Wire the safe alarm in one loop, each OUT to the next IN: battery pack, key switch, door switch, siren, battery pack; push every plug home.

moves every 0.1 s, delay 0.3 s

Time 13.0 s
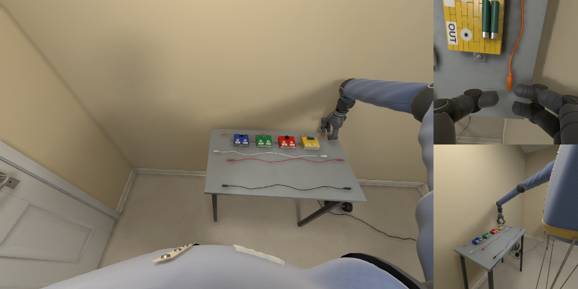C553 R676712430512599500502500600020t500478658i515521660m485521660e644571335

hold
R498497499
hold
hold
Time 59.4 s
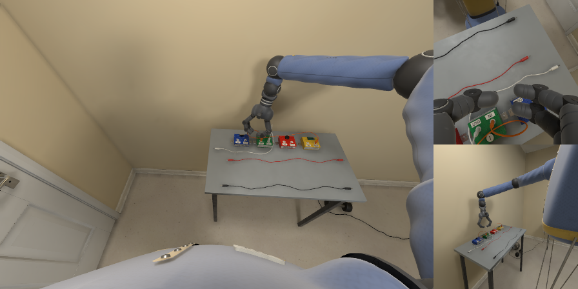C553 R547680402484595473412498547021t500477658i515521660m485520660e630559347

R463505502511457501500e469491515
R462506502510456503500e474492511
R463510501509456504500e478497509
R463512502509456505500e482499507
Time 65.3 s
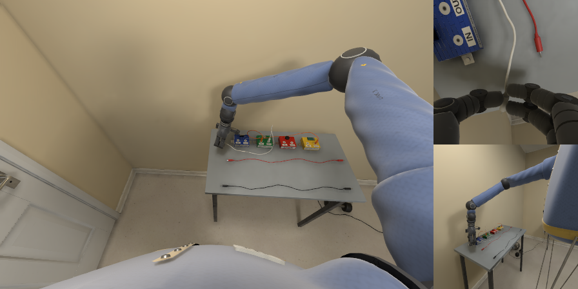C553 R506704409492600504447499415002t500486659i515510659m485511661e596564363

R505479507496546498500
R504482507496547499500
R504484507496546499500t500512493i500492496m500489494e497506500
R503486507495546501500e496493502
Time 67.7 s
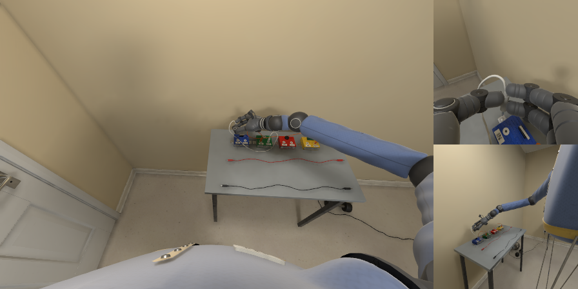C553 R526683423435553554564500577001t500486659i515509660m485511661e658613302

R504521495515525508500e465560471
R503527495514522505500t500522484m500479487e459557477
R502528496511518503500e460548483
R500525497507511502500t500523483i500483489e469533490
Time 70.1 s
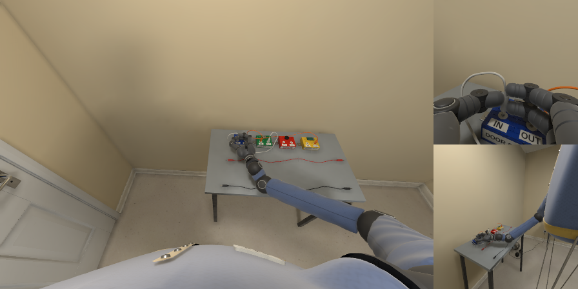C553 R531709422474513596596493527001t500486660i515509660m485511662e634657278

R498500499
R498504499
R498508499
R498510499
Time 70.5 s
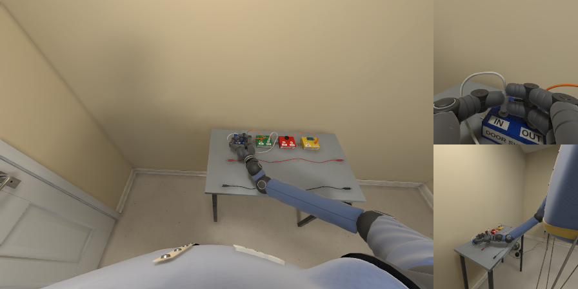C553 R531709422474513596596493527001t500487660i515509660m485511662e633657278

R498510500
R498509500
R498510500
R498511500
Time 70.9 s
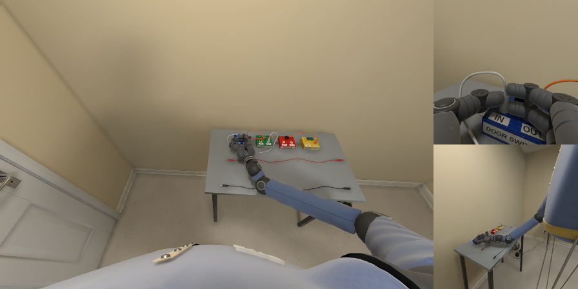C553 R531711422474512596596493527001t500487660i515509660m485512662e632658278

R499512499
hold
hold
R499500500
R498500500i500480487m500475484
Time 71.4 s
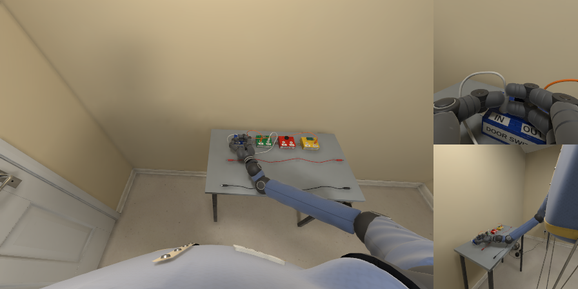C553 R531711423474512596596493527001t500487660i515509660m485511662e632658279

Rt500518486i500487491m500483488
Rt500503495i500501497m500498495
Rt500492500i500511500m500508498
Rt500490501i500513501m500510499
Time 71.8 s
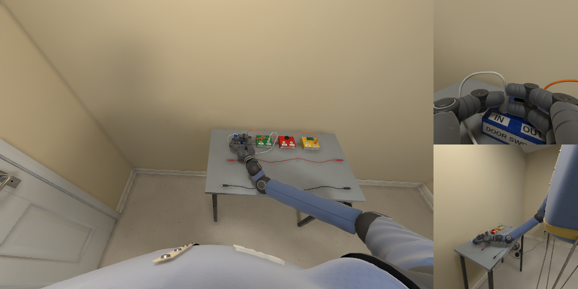C553 R531711422474513596596493527001t500487660i515509660m485511662e632658278

Rt500490501i500512501m500510500
Rt500496500i500505501m500504501
Rt500500499i500501500
Ri500499500m500499500
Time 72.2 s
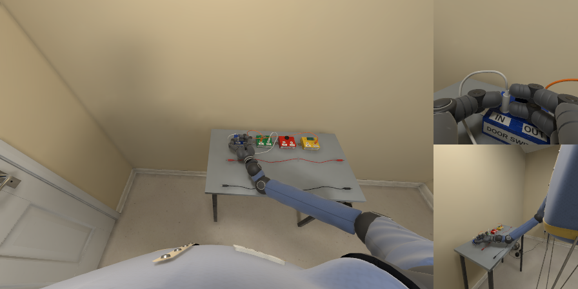C553 R531711422474513596596493527014t500481659i515517660m485517660e632658277

hold
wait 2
R500497494
R502495489500499500500
R505491481499498500500
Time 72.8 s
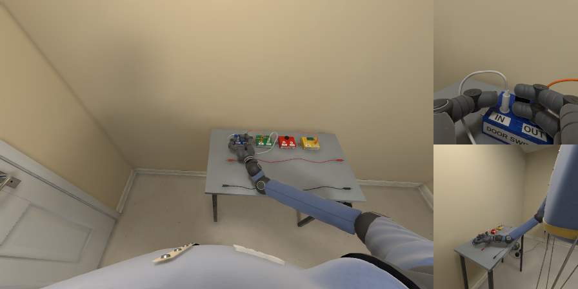C553 R531711422474513596596493527021t500478658i515521660m485521660e632658277

R507485476498496499500e527483490
R511476472497492498500e543468491
R516467472495487498500e554454490
R522465477492484497500e559445488
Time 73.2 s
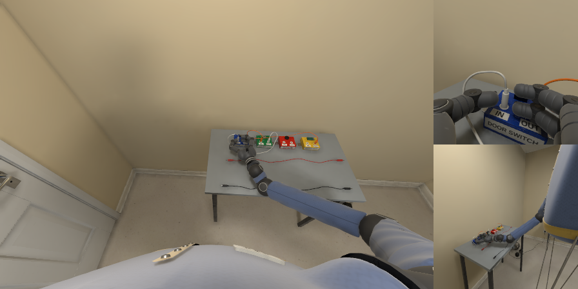C553 R533709416472514595595494529021t500478658i515521660m485521660e639655273

R527464482491482496500
R531467485490481495500
R539469487488480493500
R547472489486480492500
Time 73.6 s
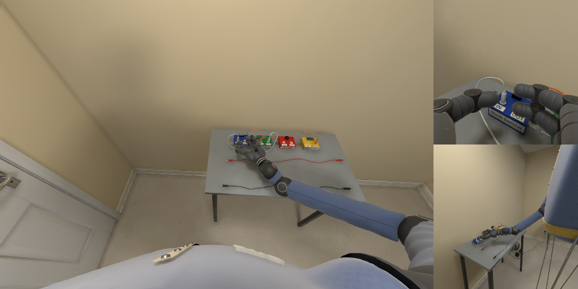C553 R539698407459522588590493543021t500478658i515521660m485521660e656640270

R555477491486482490500e535429499
R558482492486483488500
R560485493486484487500
R560489494487485487500
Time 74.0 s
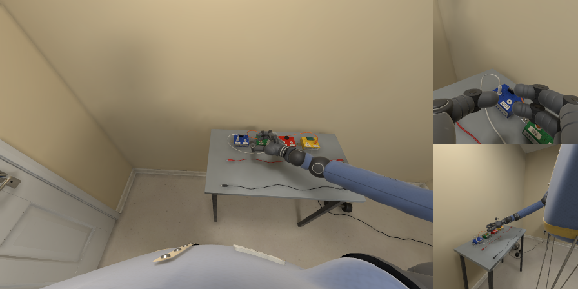C553 R557685400439543567572495569021t500478658i515521660m485521660e680604268

R561491496488486486500
R560494496489487485500e503473515
R560495496489488484500e501476517
R560497496490488484500e498482521
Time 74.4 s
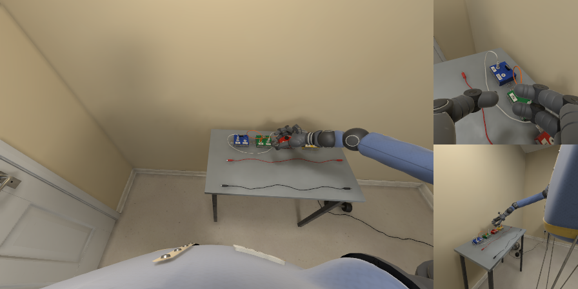C553 R580682397437562547557497582021t500478658i515521660m485521660e685590267

R560499496491489483500e496486523
R559500496492489483500
R559501496492489482500
R558503496493490482500
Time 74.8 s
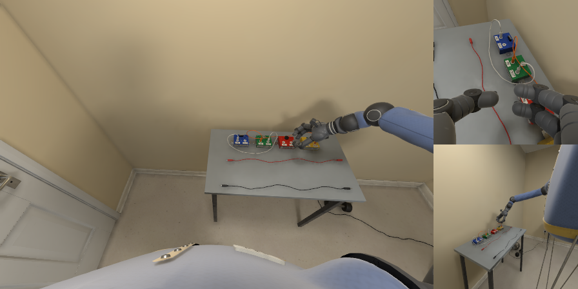C553 R606681395445579526541498591021t500478658i515521660m485521660e686579272

R557505496494490482500
R558507495495490481500e493492521
R557510495496490481500e493494520
R556513495497490481500e493498518
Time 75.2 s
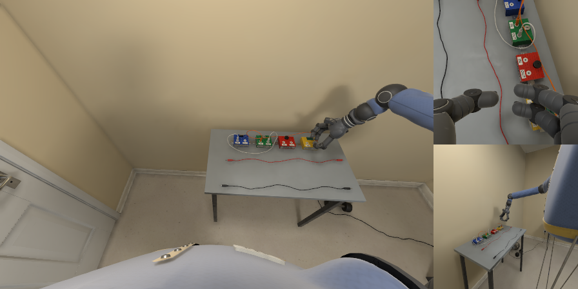C553 R635683392465593509525500597021t500478658i515521660m485521660e683574281

R554519495497491482500e493501515
R552523495498492483500
R546529496499493485500
R537534496500494487500
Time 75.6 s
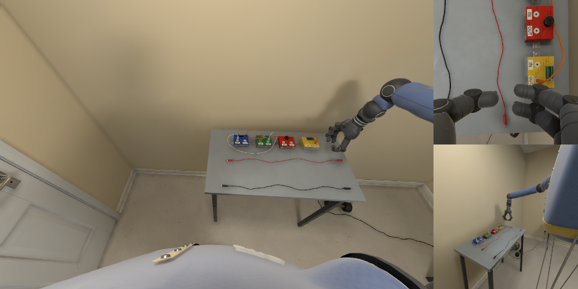C553 R657688390486599502512500599021t500478658i515521660m485521660e682572285

R526535497500495490500
R515531498501497493500
R507525499501498496500
R502517500
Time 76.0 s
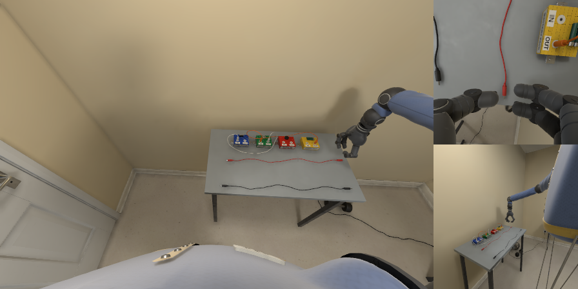C553 R679703388507600499501501600021t500478658i515521660m485521660e679576289

R500508500
R499501499
hold
hold
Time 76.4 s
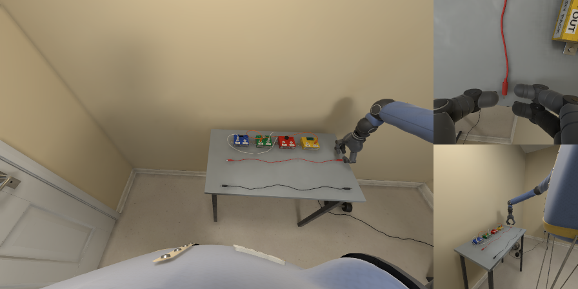C553 R682713388512599500498500600021t500478658i515521660m485521660e678580290

hold
hold
hold
R499497500
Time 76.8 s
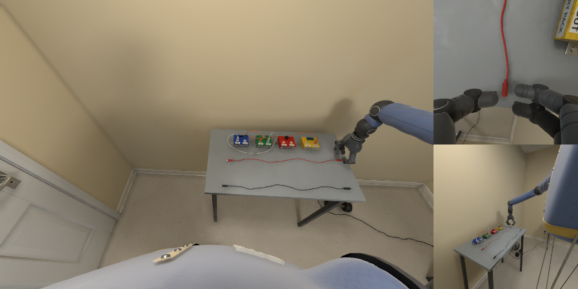C553 R682714388512599500498500600021t500478658i515521660m485521660e678580290

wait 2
R499499499
R499504498
R499510498500501500500
R498514498
R498515498
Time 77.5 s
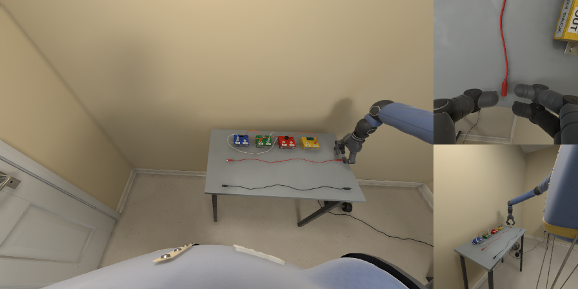C553 R682714388512599500498500600021t500478658i515521660m485521660e678580291

R499514498500501499500
R499511499
R499507499
R499504498
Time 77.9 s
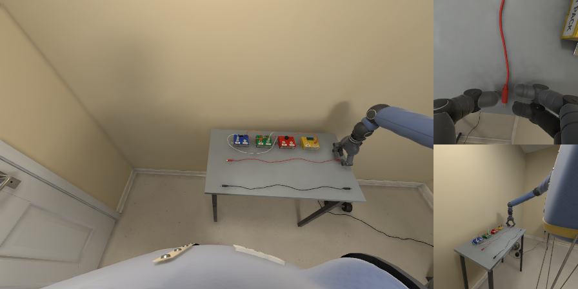C553 R682720388512599500499500600021t500478658i515521660m485521660e676583292

R499501498
R499500499
hold
R499499499i500500501
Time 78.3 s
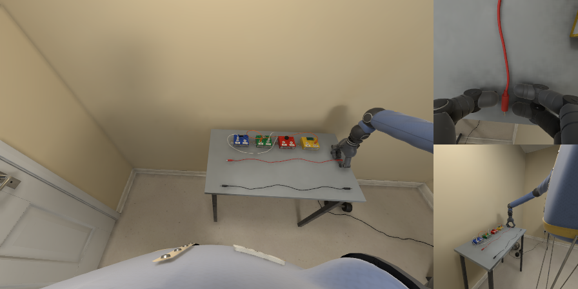C553 R682724388513599500500500600021t500478658i515521660m485521660e675585292

hold
R500499498
Rt500504500i500497501m500496500
Rt500505500i500496501m500495500
Ri500496501m500495500
Rt500503500i500496501m500495500
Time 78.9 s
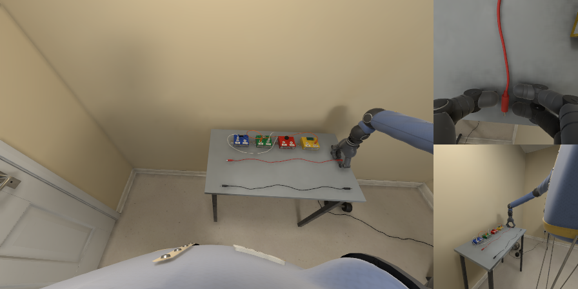C553 R683724388513599500500500600020t500478658i515520659m485521660e675586293

Rt500503500i500496501m500495500
Rt500503500i500496501m500495500
Rt500504500i500496501m500495500
Rt500499500i500496501m500501500
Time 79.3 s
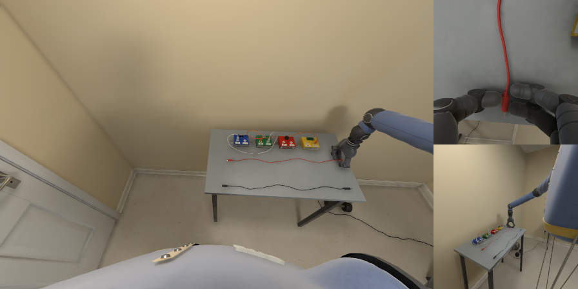C553 R683724388513599500500500600009t500483658i515515659m485515660e675586292

Ri500495501m500501500
R499499498i500495500
Ri500495500
Ri500495500
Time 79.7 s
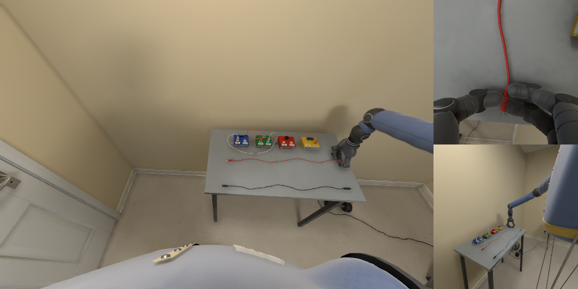C553 R683724388513599500500500600006t500484659i515510660m485513660e675586293

Ri500495500
Rt500502499i500500499m500499499
R499499499t500504498i500499498m500497498
Rt500505498m500496498
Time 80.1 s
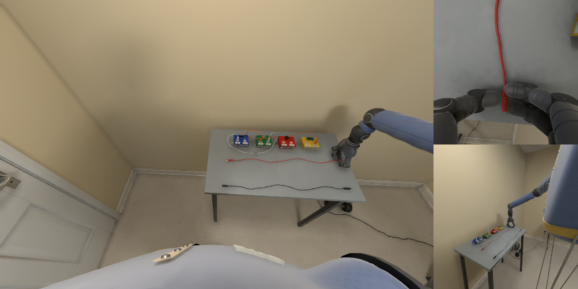C553 R683724388513599500500500600005t500482659i515506660m485513661e675585292

R499498499i500498499
hold
hold
hold
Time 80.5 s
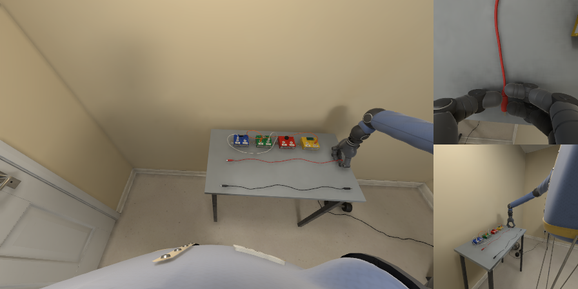C553 R683724388513599500500500600004t500484658i515507660m485512660e675586293

R499495499
R498490499
R496482500500500501500
R494475501500501503500t500504498i500496498
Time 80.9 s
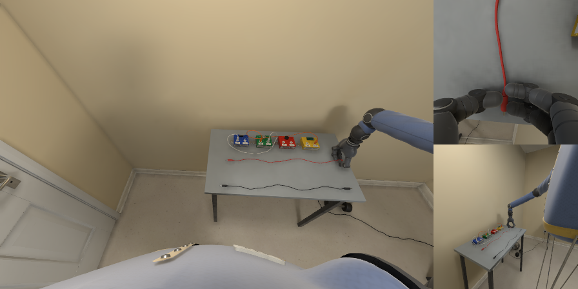C553 R683723388513599500500500600003t500484658i515508660m485512660e676585292

R489467503500502506500m500496498
R484462505500503509500t500505498i500495498
R479456509501506515500i500495497
R472454511501509521500t500506497i500494497m500495498
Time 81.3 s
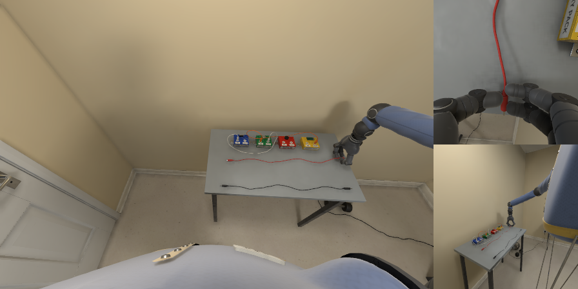C553 R681716388510600500501500600003t500484658i515508660m485512660e677583291

R466457514503513526500t500507497e503493498
R462464516505515529500i500493496m500494497e504499493
R460470517507518530500t500508496
R459478515508519528500i500492496m500493497
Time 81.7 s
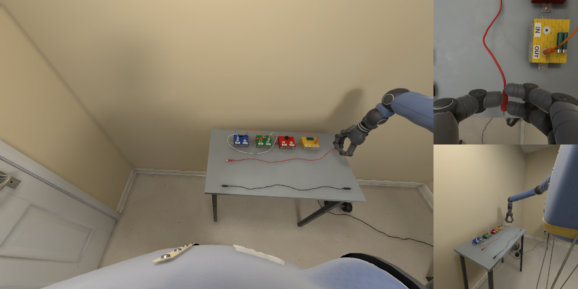C553 R670698392486599502512500599003t500485658i515508661m485512660e680578288

R463484513509518524500t500509495m500492496e508512469
R467489511510518521500e509511466
R470492509510517519500t500510495i500491495e508512465
R470495508510516516500
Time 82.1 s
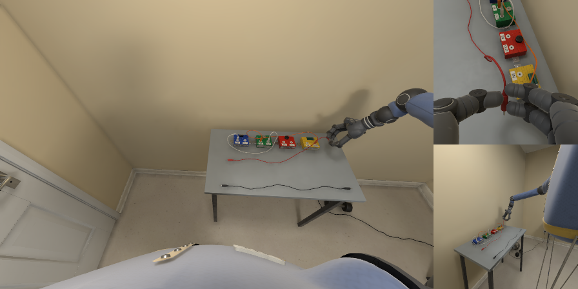C553 R651686401449583522540500592002t500485659i515508661m485512660e684579276

R472496508511517514500t500511494i500490495m500491495
R472497508511517513500
R472499508511518512500t500512493i500489494m500490495
R470501508512518511500
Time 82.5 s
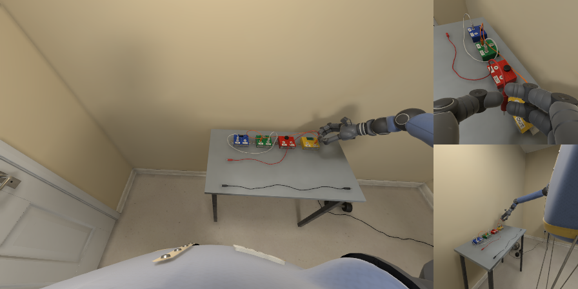C553 R638684406440566545561500580002t500485659i515507661m485512661e687584263

R470502508513519510500t500513492i500489493m500489494
R466505510514522510500
R462509511516525510500t500514491i500488492m500488493e486544492
R462513511516526508500
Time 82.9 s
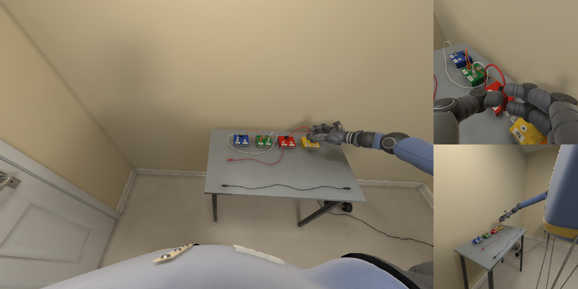C553 R628684410445551566577500564002t500485659i515507661m485512661e688588255

R464516510515525506500
R469522508513522504500t500515490i500487492m500487492
R475527506511518503500
R483525504508513502500t500516490i500486492m500486492
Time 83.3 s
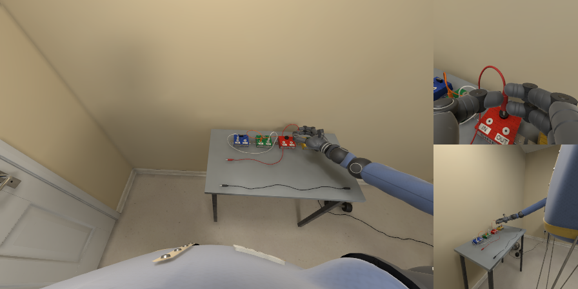C553 R614688416466530589594500535002t500485659i515507661m485512661e683604252

R490521501e477531504
R496513499502503500500t500517489i500486491m500485492e488514503
Rt500518488i500485490e495506502
Rm500484491
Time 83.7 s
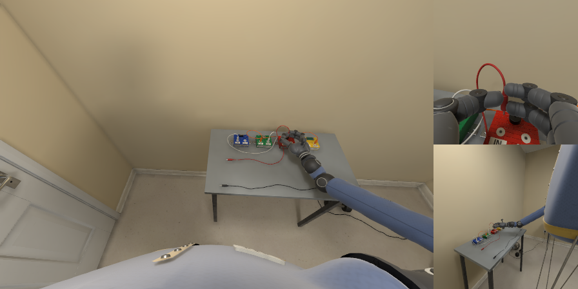C553 R606698419486517598599501514002t500485659i515507661m485512661e669629253

R499499499500501500500t500519487i500484490
Rm500484490
hold
hold
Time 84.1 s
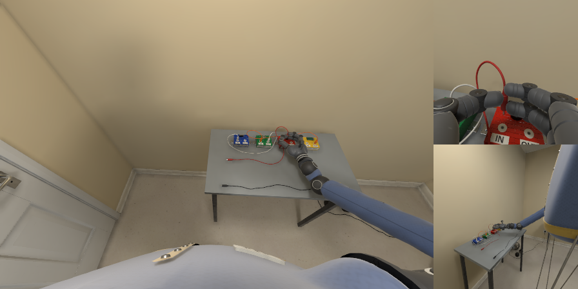C553 R605700419487516598599501513002t500485659i515507661m485511661e666633253

R499503499501500499500
R499509498501500498500
R498511498501499498500
R497509498502499498500
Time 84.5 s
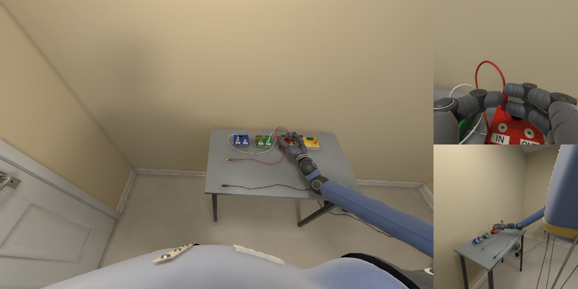C553 R605701419488515598599501512002t500485659i515506661m485511661e666633253

R498507498
R499505499
R499503500
R499503499
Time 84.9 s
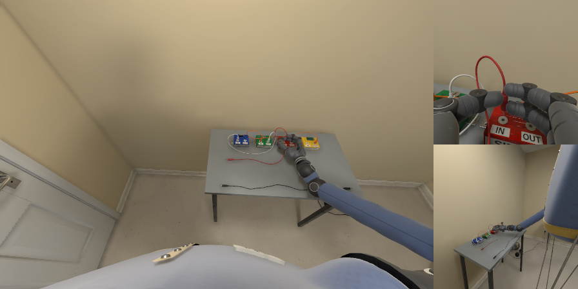C553 R605706418487514598599497513002t500485659i515506661m485511661e664636254

R499503499
R500503500
R500502500
Rt500522485i500482488m500482489
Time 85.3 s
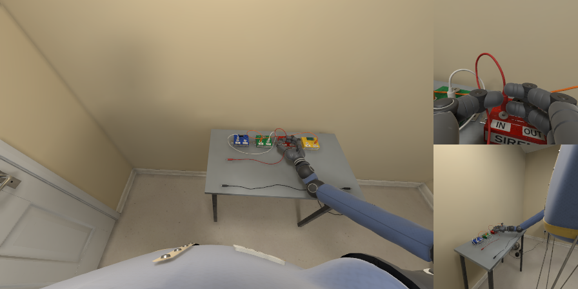C553 R605708418487514598599497513002t500485659i515506661m485511661e662638254

Rt500524483i500480487m500480488
Rt500526481i500478485m500478486
Rt500526480
R500504499t500527480i500478484
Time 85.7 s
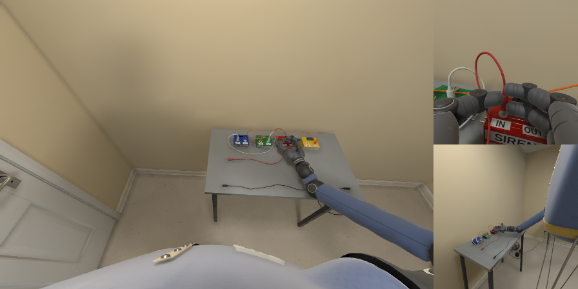C553 R605709419487514598599498513001t500485660i515506661m485511661e662639254

R500508499
R501511499
R501510499
R501511499
